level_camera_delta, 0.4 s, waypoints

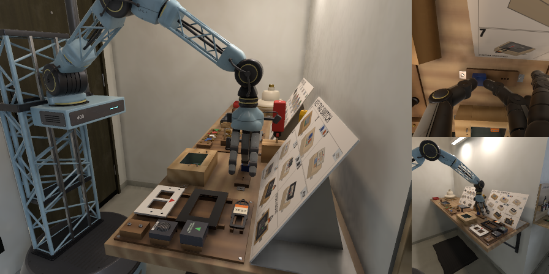R 131 333 811, 0 100 1, -25 1 -97, 11, tips 0 -18 176, 30 111 168, 0 16 178, -30 111 168. Base. Camera 384, 0 30 95, 100 1 0

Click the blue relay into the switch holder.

R471473505500500500489t500505498i500487508m500491497r500489506 B500500500
